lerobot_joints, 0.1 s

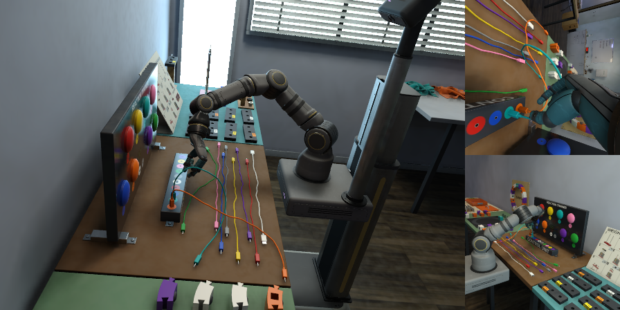R joints 31 52 71 84 -9 50 -113, 528 237 134, 48 27 -83, -56 82 -6, 8, tips 13 25 104, 13 54 105, 5 36 63. Torso joints 450. Base. Camera 474 1201 734, -7 -88 -48, -99 2 12
{"j1.pos": 31.1, "j2.pos": 52.0, "j3.pos": 70.5, "j4.pos": 84.0, "j5.pos": -9.1, "j6.pos": 50.4, "j7.pos": -113.3, "grip.pos": 9, "thumb_x.pos": 12.9, "thumb_y.pos": 25.0, "thumb_z.pos": 104.0, "index_x.pos": 13.2, "index_y.pos": 53.9, "index_z.pos": 104.8, "middle_x.pos": 5.0, "middle_y.pos": 36.3, "middle_z.pos": 62.7, "t1.pos": 450.2, "forward.pos": 0.0, "left.pos": 0.0, "turn_left.pos": 0.0}

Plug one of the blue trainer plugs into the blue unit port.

{"j1.pos": 29.0, "j2.pos": 48.9, "j3.pos": 67.8, "j4.pos": 78.7, "j5.pos": -11.0, "j6.pos": 66.8, "j7.pos": -111.9, "grip.pos": 10, "thumb_x.pos": 12.9, "thumb_y.pos": 24.7, "thumb_z.pos": 104.1, "index_x.pos": 13.0, "index_y.pos": 54.3, "index_z.pos": 104.8, "middle_x.pos": 5.0, "middle_y.pos": 36.3, "middle_z.pos": 62.8, "t1.pos": 450.1, "forward.pos": 0.1, "left.pos": 0.0, "turn_left.pos": 0.0}
